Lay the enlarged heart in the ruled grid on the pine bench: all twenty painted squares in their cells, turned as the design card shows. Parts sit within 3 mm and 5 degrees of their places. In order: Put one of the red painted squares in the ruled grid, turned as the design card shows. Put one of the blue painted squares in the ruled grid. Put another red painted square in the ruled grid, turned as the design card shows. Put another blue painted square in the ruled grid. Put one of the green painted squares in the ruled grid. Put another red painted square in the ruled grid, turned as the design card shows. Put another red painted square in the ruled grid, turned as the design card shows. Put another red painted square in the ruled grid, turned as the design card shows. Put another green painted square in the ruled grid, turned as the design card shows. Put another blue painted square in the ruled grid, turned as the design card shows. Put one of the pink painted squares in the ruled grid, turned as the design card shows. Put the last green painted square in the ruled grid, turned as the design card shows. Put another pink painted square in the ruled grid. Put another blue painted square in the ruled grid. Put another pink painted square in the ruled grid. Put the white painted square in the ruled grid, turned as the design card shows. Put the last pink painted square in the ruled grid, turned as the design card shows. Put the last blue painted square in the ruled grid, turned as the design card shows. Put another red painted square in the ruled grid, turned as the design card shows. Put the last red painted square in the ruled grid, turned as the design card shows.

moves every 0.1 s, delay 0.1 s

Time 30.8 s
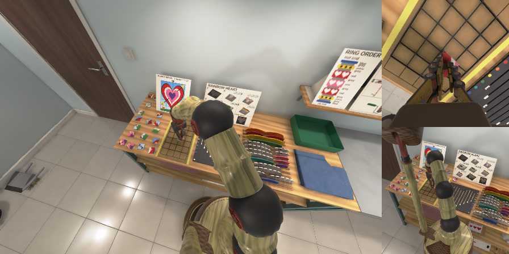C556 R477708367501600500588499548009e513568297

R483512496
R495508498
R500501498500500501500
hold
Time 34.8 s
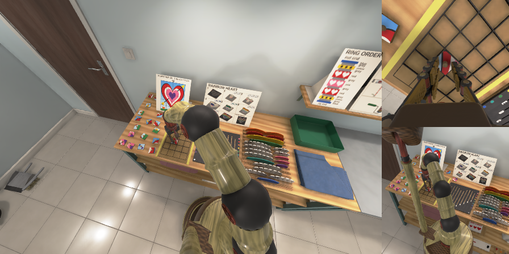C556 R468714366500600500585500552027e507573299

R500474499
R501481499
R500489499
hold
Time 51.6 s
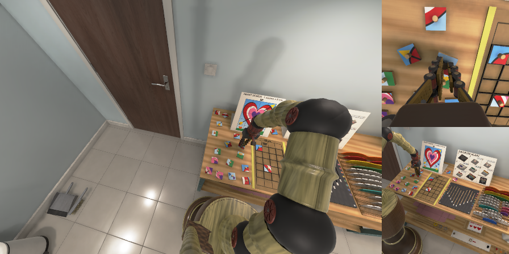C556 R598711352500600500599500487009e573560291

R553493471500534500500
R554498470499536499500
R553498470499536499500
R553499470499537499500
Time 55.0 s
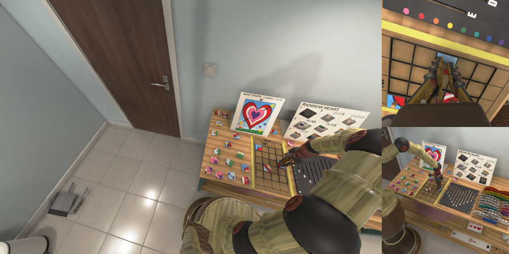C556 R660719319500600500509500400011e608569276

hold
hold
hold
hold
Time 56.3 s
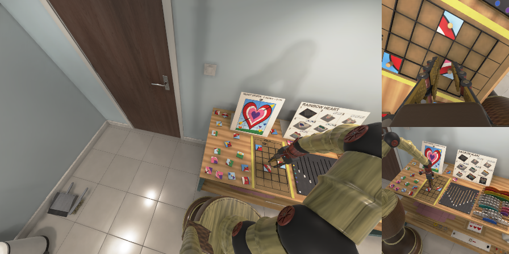C556 R636711317501600500528500404027e593557273

R444499495500481501500
R444500495500481501500
R447501495500481501500
R452503495500482501500
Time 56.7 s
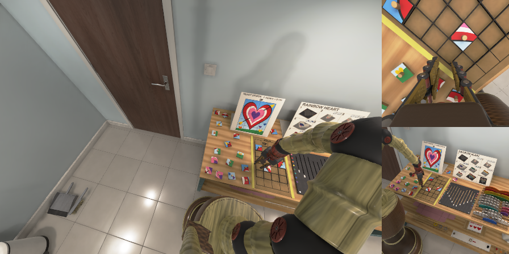C556 R612711316501600500554500416027e580552272

R464506497500485501500
R476508498500488501500
R488505498
R497501498500498502500
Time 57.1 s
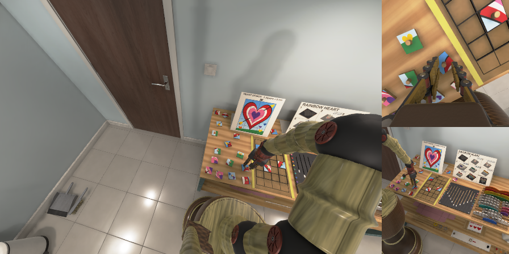C556 R596714315501600500572499431027e573551273

hold
hold
hold
hold
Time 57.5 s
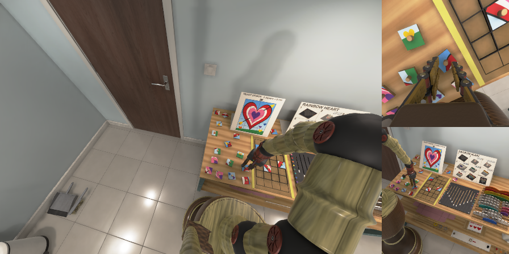C556 R595714314500600500573500432027e573552273

R501499499
hold
R501499499
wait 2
R500506498
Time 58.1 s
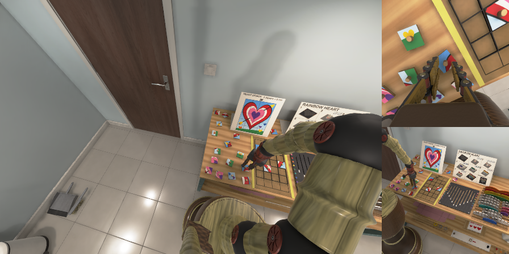C556 R595715314500600500573500432027e573552273

R500512498500500500473
R500512498
R500508499
R500504499
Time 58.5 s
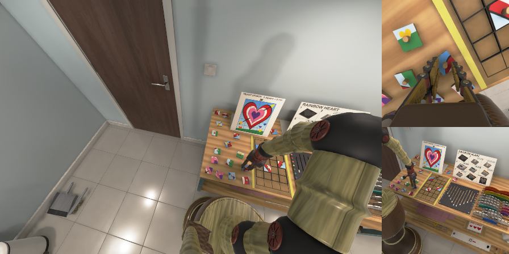C556 R595719314500600500573500432027e575554276

hold
hold
hold
hold
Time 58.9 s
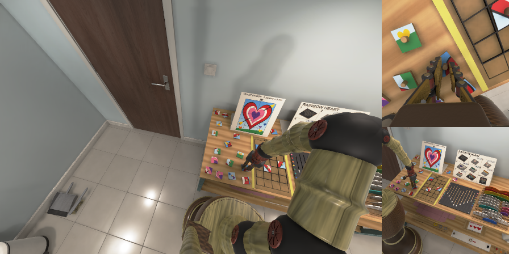C556 R595720314500600500573500432011e575555277

hold
R502486500
R508473503
R524471512500501500500
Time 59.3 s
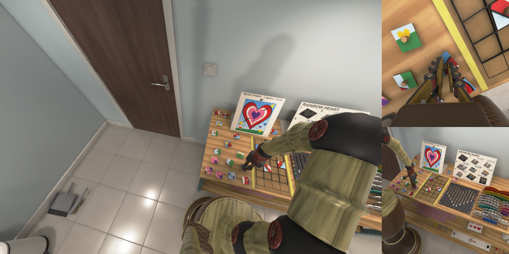C556 R595718314500600500573500432009e575554275

R541479522500502500500
R553488529500503500500
R556494530500504499500
R555497529500505499500
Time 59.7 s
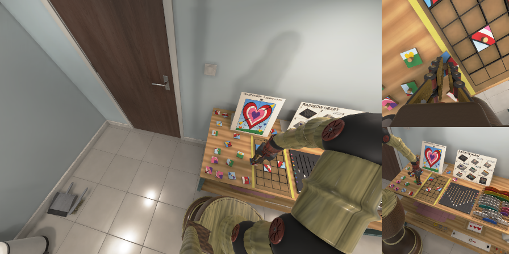C556 R611709323499600500572501430008e580553275

R554497528501504499500
R554498528501504499500
R554500528501504498500
R550503527500504498500
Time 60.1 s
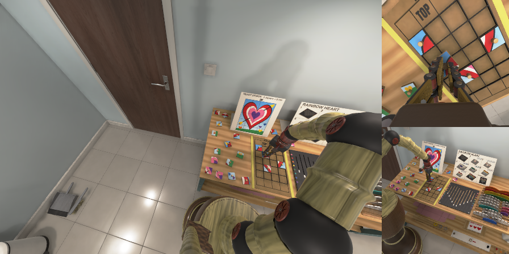C556 R634709335499600500567501426008e592561281

R544507524500503499500
R530512516
R514514508
R503509502
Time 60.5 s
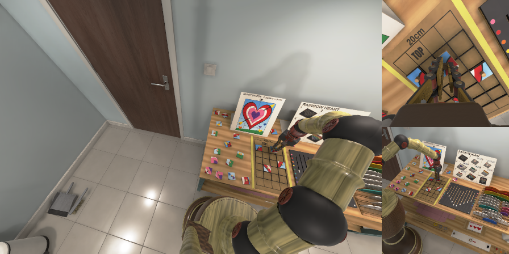C556 R653713345499600499564500423008e602572287

hold
hold
R499498500
hold
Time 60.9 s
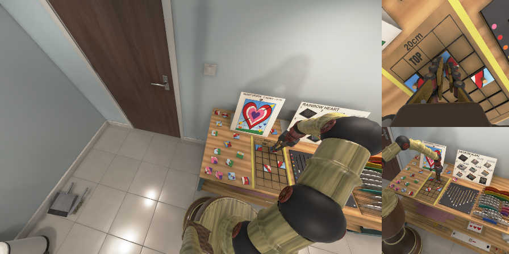C556 R654715346500600500564500423008e603573289

hold
R498498500
hold
R498498500
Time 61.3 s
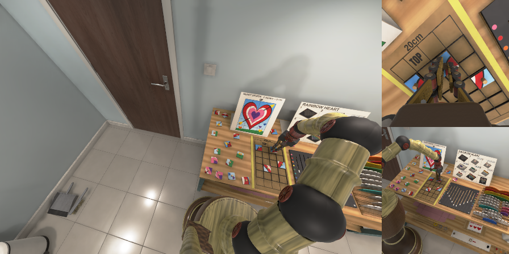C556 R654715346500600500564500423008e603573289

hold
hold
hold
R499501499
R498504498501501500500
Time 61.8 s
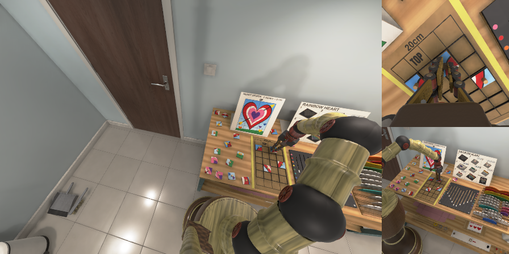C556 R654715346500600500564500423008e603574289

R498505498
R499505499
R499504500
R499503500500500499518
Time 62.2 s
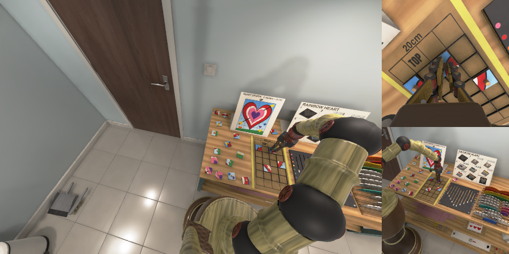C556 R654718346500600500563501422008e604575289

hold
R499499500500500500500
hold
hold
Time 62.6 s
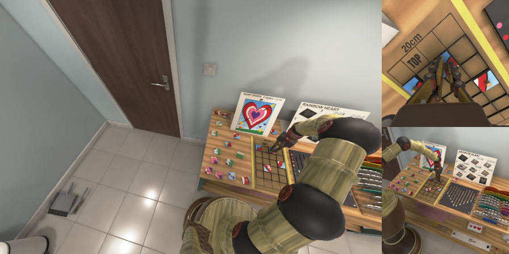C556 R654719346500600500563500422012e604576290

hold
hold
hold
R499498499
hold
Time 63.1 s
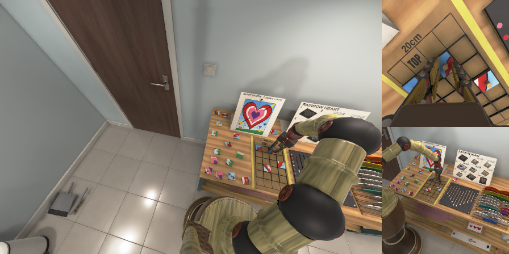C556 R654719346500600500563500422027e604576290

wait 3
R498498499
hold
R499498499
hold
R499498499
R498496499
R495487499
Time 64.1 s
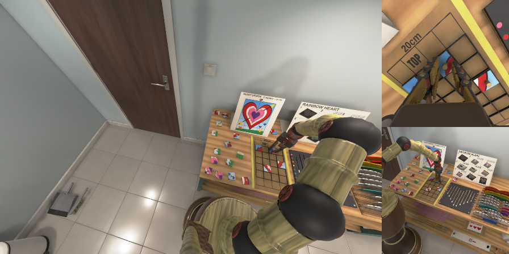C556 R654719346500600500563500422027e604575290

R488478498
R471478496500498500500
R455486493500495500500
R446493492500492500500
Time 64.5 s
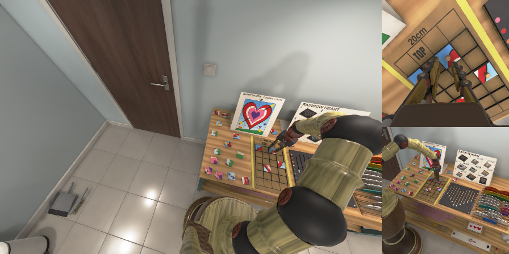C556 R647713345500600501564500423027e599569287

R445496493499491500500
R446498493499490500500
R446499493500490501500
R446499492500490501500
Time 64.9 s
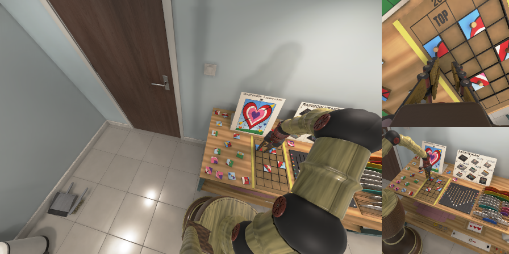C556 R625711342501600500573499432027e587562285

R447499492500490501500
R450501493500489501500
R454503493500490501500
R465506495500492501500
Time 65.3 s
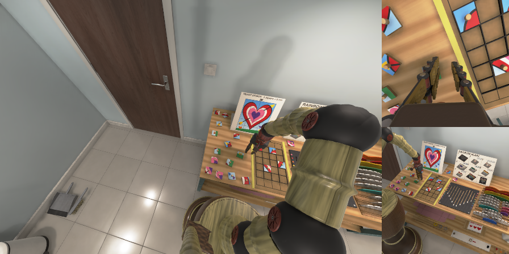C556 R602711340501600500583499444027e576557284

R477507496500494501500
R490505498500496501500
R498501498
R501499499500500501500
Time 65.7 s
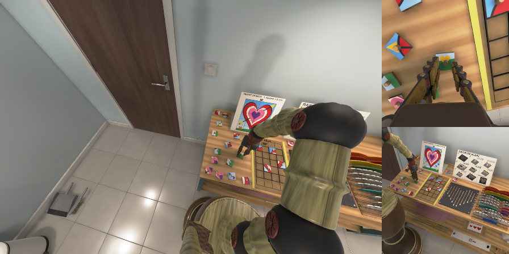C556 R592714338501600500588499453027e571557285

hold
R500499499
R500505498
R501511497500500500473
